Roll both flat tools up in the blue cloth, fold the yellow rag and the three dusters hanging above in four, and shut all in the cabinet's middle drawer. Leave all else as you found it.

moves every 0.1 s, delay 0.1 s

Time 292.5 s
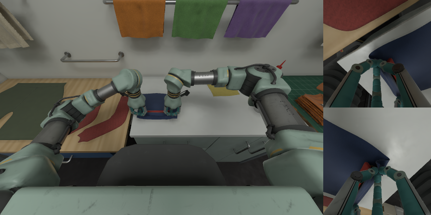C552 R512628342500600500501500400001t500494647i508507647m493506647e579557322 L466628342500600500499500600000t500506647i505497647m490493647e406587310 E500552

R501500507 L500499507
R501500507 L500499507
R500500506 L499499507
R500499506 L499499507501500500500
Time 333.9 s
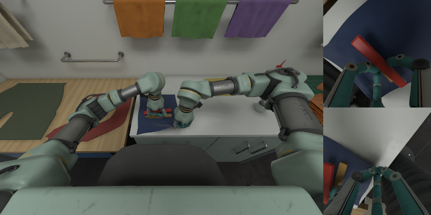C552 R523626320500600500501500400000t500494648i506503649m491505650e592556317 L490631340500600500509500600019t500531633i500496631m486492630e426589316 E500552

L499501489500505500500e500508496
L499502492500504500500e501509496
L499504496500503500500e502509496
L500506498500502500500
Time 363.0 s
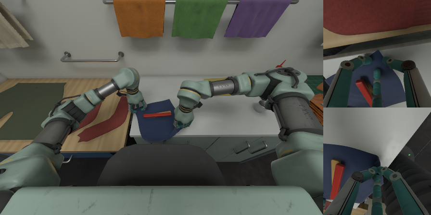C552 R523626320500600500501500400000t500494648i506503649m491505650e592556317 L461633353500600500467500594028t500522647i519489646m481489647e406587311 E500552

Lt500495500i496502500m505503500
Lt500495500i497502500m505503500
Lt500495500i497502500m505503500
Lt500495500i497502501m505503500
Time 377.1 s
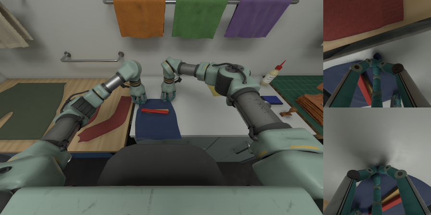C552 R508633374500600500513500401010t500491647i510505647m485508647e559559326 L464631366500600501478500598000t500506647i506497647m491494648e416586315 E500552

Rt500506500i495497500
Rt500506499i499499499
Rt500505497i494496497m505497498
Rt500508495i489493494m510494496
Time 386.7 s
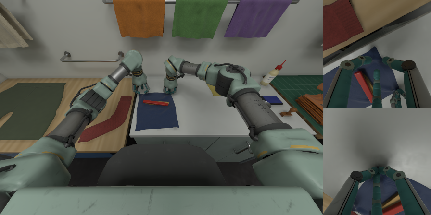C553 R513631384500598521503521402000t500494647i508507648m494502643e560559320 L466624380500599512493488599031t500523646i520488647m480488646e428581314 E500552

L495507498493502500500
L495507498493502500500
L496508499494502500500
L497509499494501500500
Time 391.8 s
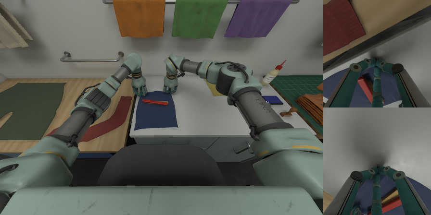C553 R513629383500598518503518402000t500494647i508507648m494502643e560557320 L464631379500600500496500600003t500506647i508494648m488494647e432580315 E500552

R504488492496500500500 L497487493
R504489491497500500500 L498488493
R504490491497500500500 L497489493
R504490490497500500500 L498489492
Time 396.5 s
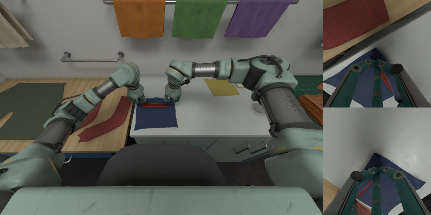C552 R513621360500597526502526403000t500494647i508507648m494501643e579550323 L464623361500596526496474596001t500505647i506493647m489495647e407589310 E500552

R501500491512500500500 L500499491511500500500e496517489
R501500491512500500500 L499499491511500500500
R501500491512500500500 L500500491512500500500
R501502491512500500500 L500501491512500501500
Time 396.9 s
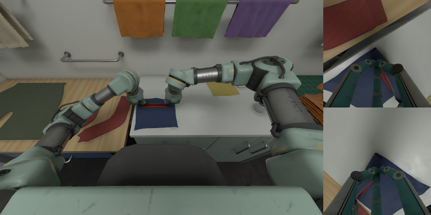C552 R513621358500593537502537407000t500494647i508507648m494501643e580550322 L464623359500593537496463593001t500505647i506493647m489495647e405593307 E500552

R501504490511500500500 L500503491512500501500
R500506490511500500500 L500504491512500501500
R501507490511500500500 L500506491512500500500
R499508490512500500500e493504502 L500507490512500500500e498514487
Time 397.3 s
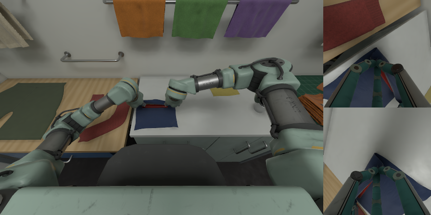C552 R513622356500587549502549413000t500494647i508507648m494501643e581551322 L464624357500587549496451587001t500505647i506493647m489495647e404598303 E500552

R496510489513499500500e479480506 L500507490512500500500e497521481
R496511489512499501500e458452508 L500507491512500500500
R492512489511499501500e426426507 L500508491511500500500
R499511493509500500500e404417499 L500508492510500500500
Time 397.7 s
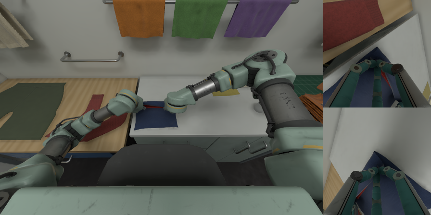C552 R511626353498579562503562421000t500494647i507507648m494502643e569540324 L463627355499579561496439579001t500505647i506493647m489495647e402606296 E500552

R506507497506502499500e414434493 L500509492509500500500
Re447461492 L500508493509500500500
L501506495
R505499500 L502503497
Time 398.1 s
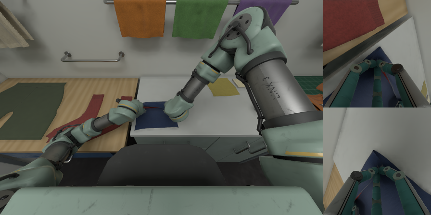C552 R512628353499575566503566425000t500494647i507507648m494502643e549525323 L464630353500573568496432573001t500505647i506493647m489495647e402609292 E500552

hold
hold
hold
hold
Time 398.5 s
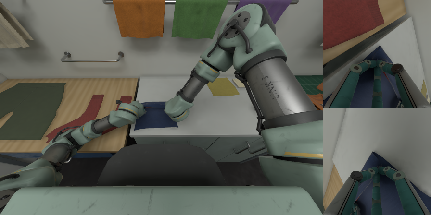C552 R513628353500575566502566425000t500494647i507507648m494502643e547523323 L464631353499572569496431572001t500505647i506493647m489495647e401610290 E500552

R501499498t500516490i479485484m512495492 L500498498t500484490i481515485m521511486
R501499497t500505494i490491491m504500497 Lt500495495i491509492m511506492
Rt500490499i505500497m492506502 L501497497t500511499i506500498m498498498
R501499497t500487499i512504499m487510504 L501497497t500518500i514495499m492494499
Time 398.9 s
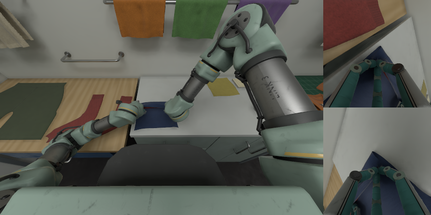C552 R513628352500575566502566425002t500491646i508506646m493502642e547523323 L464630352499572569496431572003t500508646i507494646m489495646e401610290 E500552

R501499497t500484501i514506501m485511505 L501497497t500517501i515494500m490492501
R500498497t500490501i510505502m491506503 L501497497t500510501i510495501m492495502
Rt500496501i504502501m497502501 Lt500502500
R500498498
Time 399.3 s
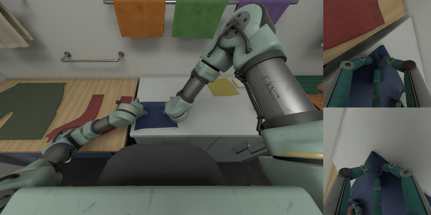C552 R513628352500575566502566425031t500477647i520512647m480512647e547523323 L464630352499572569496431572031t500524647i520488646m480489647e401610290 E500552

hold
hold
R501499499
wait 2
R502499499
hold
L501498499
hold
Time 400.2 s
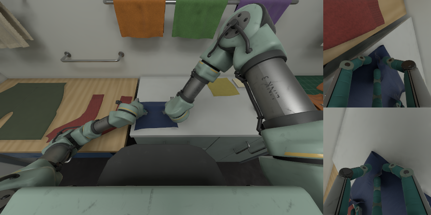C552 R513628352500575566502566425031t500477647i520512647m480512647e547523323 L464630352499572569496431572030t500523646i520488646m480488647e401610290 E500552

hold
R500498498499500500500 L501497499499500500500
R501497497498500500500e510501501 L501495498498500500500
R501494496496500500500e515499500 L501493497495500500500
R502492495493500500500e520497499 L501490495493499500500
R501490494491500500500e521493498 L501488494491499499500
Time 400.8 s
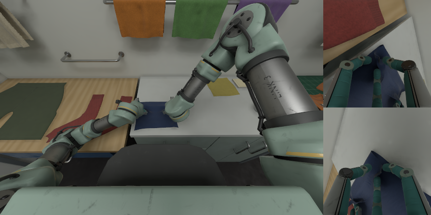C552 R513628351500577564502564423031t500477647i520512647m480512647e549523323 L464629351500574568496432573030t500523646i520488646m480489647e401610291 E500552

R501488493490499500500e522492497 L501487492489499500500e507492513
R500488492489499500500e521493497 L501487491488500500500e506489515
R500489491489499500500e521495497 L501488491488500500500
R501490491488500500500e520496497 L501488491488500500500
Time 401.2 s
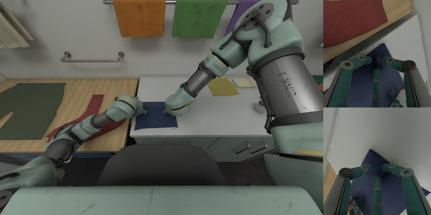C552 R513625349500584555503555416031t500477647i520512647m480512647e557520321 L464626349499582558495442582030t500523646i520488646m480489647e403606296 E500552

R501491491488499500500e518496497 L500489490487499500500
R502491491488499500500e517498497 L500490490487499500500
R502491491489499499500e516498497 L501491489487500500500e494471518
R503492491489499499500e515500497 L501492489487500499500e492468517
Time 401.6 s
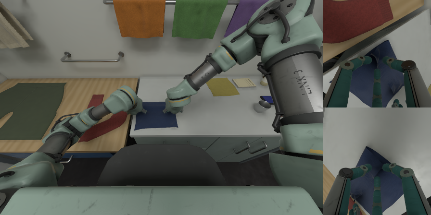C552 R513622346500590543504543410031t500477647i520512647m480512647e563518320 L464623346499589546495454589030t500523646i520488646m480489647e402598302 E500552

R503492491489499500500e515501498 L501492489487500499500
R503493491488499500500e515502498 L500492488487499499500
R503493490488499500500e515503499 L501493488487499500500
R504494489488499499500 L501494486487499500500
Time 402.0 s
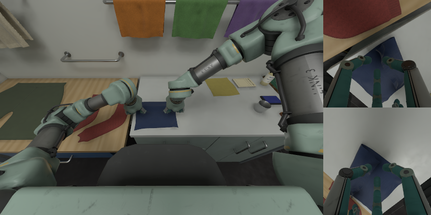C552 R514620343500594533505533406031t500477647i520512647m480512647e567518320 L464621343500594535494466594030t500523646i520488646m480489647e400590306 E500552

R505495488488499499500 L501494486488499500500
R504496488489499500500 L501495485488500499500
R504497486489499500500 L501497484488500499500
R503499484490499500500 L501498482489500500500
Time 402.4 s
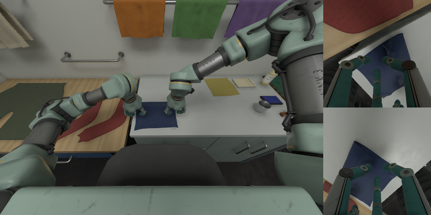C552 R515619339500598519506519402031t500477647i520512647m480512647e571519319 L464620338500598519494481598030t500523646i520488646m480489647e399583309 E500552

R504501482490499500500 L501500479490499500500
R504504479491499500500 L502501477491499500500
R504506478492499500500 L502503476492499500500
R504507479493499500500 L502503477493499500500
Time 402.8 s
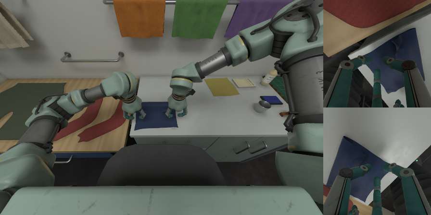C552 R516620333500600508507508401031t500477647i520512647m480512647e573520319 L464621331500600508493492599030t500523646i520488646m480489647e398580309 E500552

R504506481494500500500 L502503479494499500500
R503505484495500500500 L502503483495499500500
R502503488 L502502487
R501502493 L501501492498500500500
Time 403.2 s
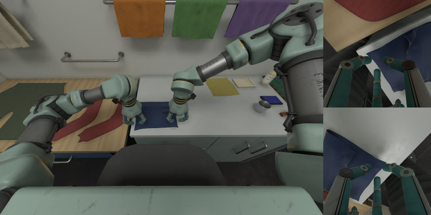C552 R517622327500600501508501400031t500477647i520512647m480512647e574522319 L465622325500600502492498600030t500523646i520488646m480489647e398580309 E500552

hold
hold
hold
hold
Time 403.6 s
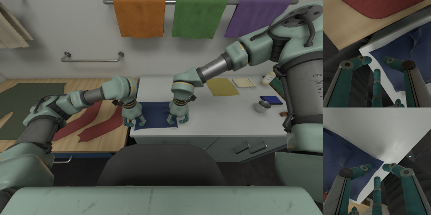C552 R517623326500600500508500400031t500477647i520512647m480512647e574522320 L465623323500600500492500600030t500523646i520488646m480489647e398580309 E500552

hold
hold
R500498499
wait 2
R499500498 L500500498
R498502498 L500502498500499500500
R498505497500501500500 L500505497500498500500e501510497
R497507497 L499507496500497500500
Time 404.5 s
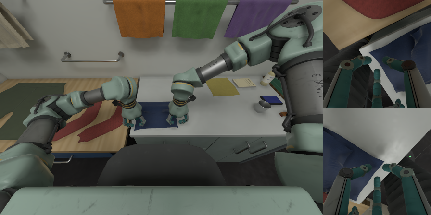C552 R517623326500600500508500400031t500477647i520512647m480512647e573523320 L465623323500600500491500600030t500523646i520488646m480489647e398581309 E500552

R497509496500502500500 L499508496500496500500
R497509497500502500500 L499508496500496500500
R498509497500502500500 L499509497500496500500
R498509497500502500500 L499509497500497500500
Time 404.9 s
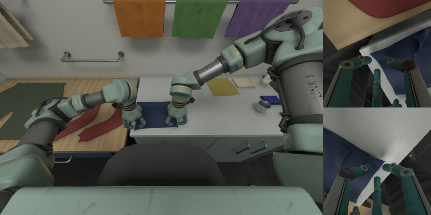C552 R516626325500600500505500400031t500477647i520512647m480512647e572525321 L464626322500600500487500599030t500523646i520488646m480489647e397583307 E500552

R499510497500502500500 L500510497500497500500
R499510498500502500500e494506503 L500509498500497500500
R500510499e495507503 L500509498
R500509499 L500509499
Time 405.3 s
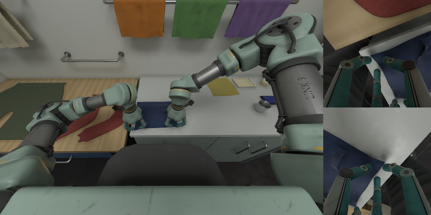C552 R515630325500600500503500400031t500477647i520512647m480512647e570527322 L464630322500600500484500599030t500523646i520488646m480489647e397586306 E500552

R500509499 L500509499
R500509499 L501509499
R501507499 L501507499
R501505499 L501505499
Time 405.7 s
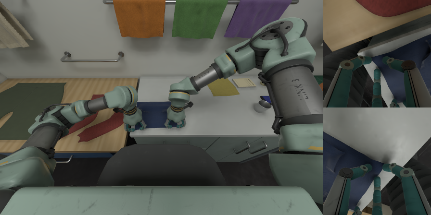C552 R515633325500600500503500400031t500477647i520512647m480512647e570529323 L464633322500600500483500599030t500523646i520488646m480489647e397589305 E500552

R501503499
hold
hold
R500501499t500505500i496498500m503498500 L501501500t500497500i497502500m504502499
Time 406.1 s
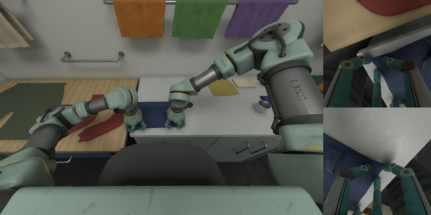C552 R515634325500600500503500400030t500477647i520511647m480512646e570530323 L464634322500600500483500599030t500523646i520488646m480489647e398590304 E500552

R499501500t500506500i495497500m504497500 L502501500t500496500i496502500m505503499
Rt500506500 L502500500t500496501m505503500
R498501500t500505500i495497500m504498500 L503500501t500496500i497502500m504502500
R498501500t500505500i496498500m504498500 Lt500496500i497502500m504502500
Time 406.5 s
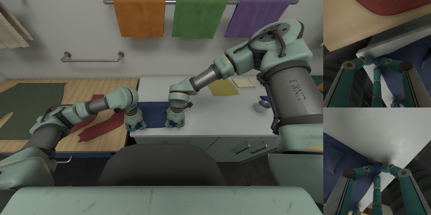C552 R515634326500600500503500400019t500484647i515509647m484509646e569530323 L464634322500600500483500599021t500518646i516490646m484491647e398590305 E500552

R498501501t500505500i496498500m504498500 L503500501t500496501i497502501m505503500
R498501501t500505500i496498500m504497500 L503500501t500497501i497502501
R498501501t500505500i496498500m504497500 L503500501t500496501i497502501m505503500
R498501500t500505500i496498500m504497500 L503501501t500495500i496503500m505503500
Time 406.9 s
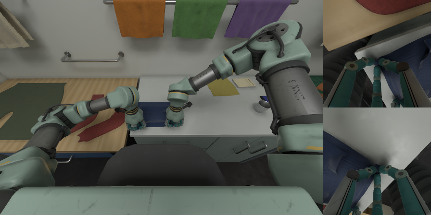C552 R514633326500600500503500400008t500490647i510506647m489507647e569530323 L465633323500600500483500599010t500512647i512493647m489494647e399590305 E500552

R499501500t500505500i496497500m504497500 Lt500495500i496503500m505503499
Rt500501500i496496500m504497500 L501501500t500494500i495503500m506504499
Rt500500499i499498499m505497500 Lt500499500i495503500m506505499
R500502499m505497500 Lt500500499i494504499m506505499
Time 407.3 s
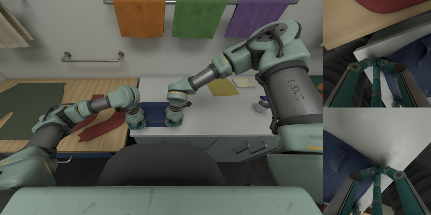C552 R514633327500600500503500400003t500491648i509506648m492504648e568530323 L466633323500600500483500599003t500509648i509494648m493494648e399590306 E500552

Rm506497499 Li493504499m502503499
Rt500504498i494496497m504498497 Li493504498m501503498
Rt500508497i489494495m507496495 Lt500498499i496502498m504504498
Rt500510495i487493493m510495493 Lt500495498i494504496m508506496
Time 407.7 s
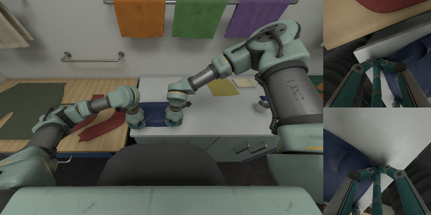C552 R513633327500600500503500400002t500492647i510505647m494503647e568531324 L466633323501600500484500599000t500510647i505497648m493495648e399590306 E500552

Lt500492496i490506493m513508493
Lt500491496i489506493m513508492
Li489505493
hold
hold
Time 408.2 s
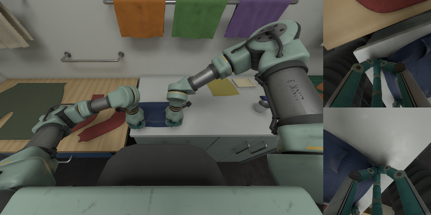C552 R513633327500600500503500400001t500492647i509506647m494502646e568531323 L466633323501600500483500599000t500507646i506498647m495497647e399590306 E500552

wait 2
R500500498t500512493i482490489m515492490 L500499499t500489494i483508489m517510489
R501499496t500516491i478487485m519490486 L500498498t500485491i478511484m522513484
R501497494m520490486 L500496496m522513483
R501495492i477487485 L501494494500501500500
R501493490 L501492492500502500500
